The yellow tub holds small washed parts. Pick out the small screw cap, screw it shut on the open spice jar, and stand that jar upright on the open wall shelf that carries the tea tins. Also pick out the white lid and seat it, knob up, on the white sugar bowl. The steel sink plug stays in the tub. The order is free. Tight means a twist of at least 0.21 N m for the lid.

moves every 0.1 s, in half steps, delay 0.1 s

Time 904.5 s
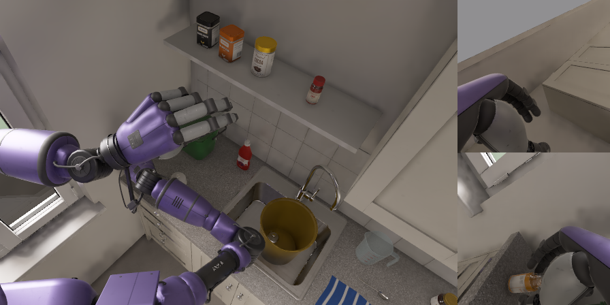C552 R431830457523590537421495561064t526537717i541627719m511627719r483570616l463568604e547779352 L512635380583509556467588535065t526464718i541372720m511372719r483430615l462432604e321670364

R500464497e479488504 L500464494e487448493
R500454497e479478504 L500456494e489438491
R500448497e479472507 L500448494e489430488
R499446496e479472509 L500444494e490432487
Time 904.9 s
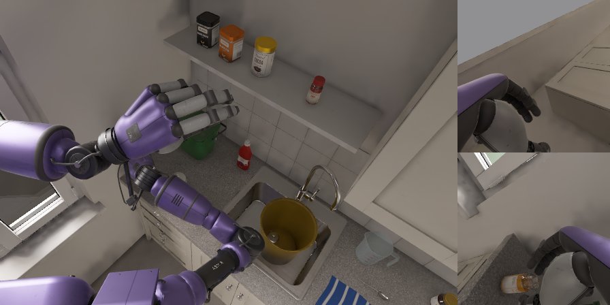C552 R431822457523590538421495561064t526537717i541627719m511627719r483570616l463568604e546775351 L512628380583508555468588535065t526464718i541372720m511372719r483430615l462432604e320656360

R499450499e479472509 L500452494e492442491
R500458497e480472508 L500456494e492452497
R501460499e481470507 L499458496e493460501
R501458499e483470508 L500456497e494470508
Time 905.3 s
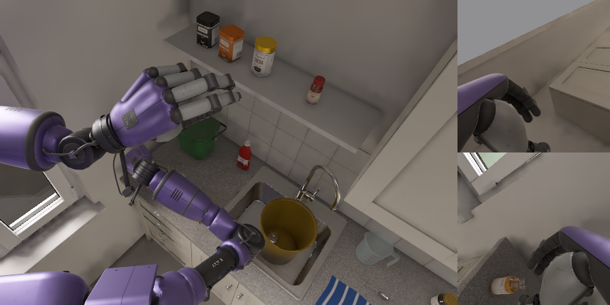C552 R430812457523590537421495561064t526537717i541627719m511627719r483570616l463568604e545768350 L512618380583509555467588535065t526464718i541372720m511372719r483430615l462432604e320638355

R500458497e480470508 L500458494e494480514
R499458496e480470508 L500458494e494482517
R500456497e481468509 L500456494e494484517
R499454499e481468509 L500454494e494486517
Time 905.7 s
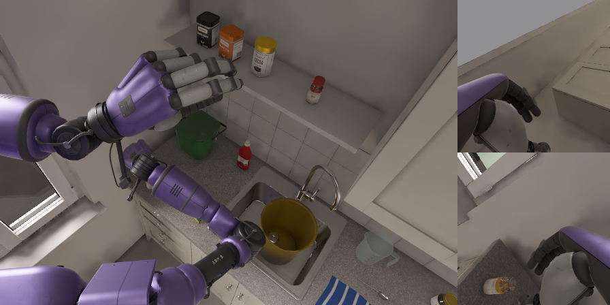C552 R431803457523590537421495561064t526537717i541627719m511627719r483570616l463568604e544760349 L512609380583509555467588535065t526464718i541372720m511372719r483430615l462432604e320627354

R500456497e481468509 L500454494e493486518
R500458497e481468509 L500456494e493486518
R500458497e480470508 L500458494e494488520
R500458497e480470508 L500458494e492488521
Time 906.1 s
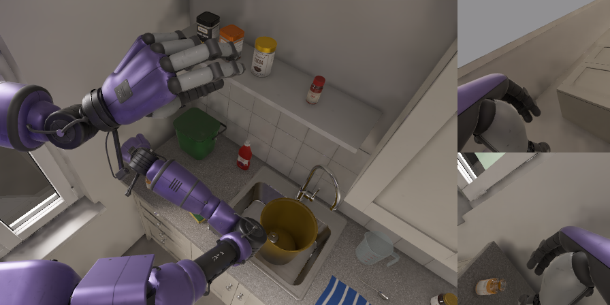C552 R431794458523590538421495561064t526537717i541627719m511627719r483570616l463568604e544752349 L512600380583509556467588535065t526464718i541372720m511372719r483430615l462432604e320618353

R500456497e480468508 L499454496e492486521
R500456497e479466509 L500452494e494486520
R500456497e479468509 L500454494e494486520
R500462497e479472507 L500462494e492488521
